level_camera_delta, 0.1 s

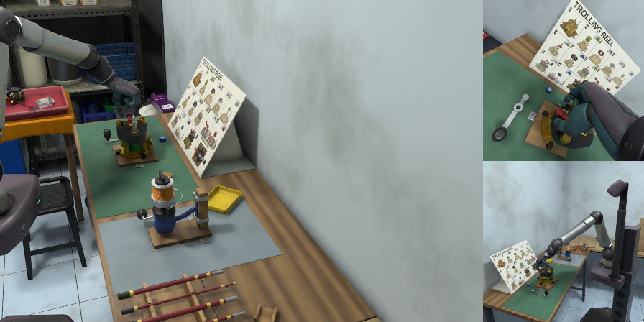R -364 657 1523, 1 100 -1, 94 0 33, 16, tips 15 25 124, 15 68 125, 6 44 72, -10 40 65, -22 40 58. Base. Camera 794, 1 48 88, 100 -3 0

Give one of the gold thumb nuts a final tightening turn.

R501499500500500500499t500499500i500500500m500500501r500500500l500500501
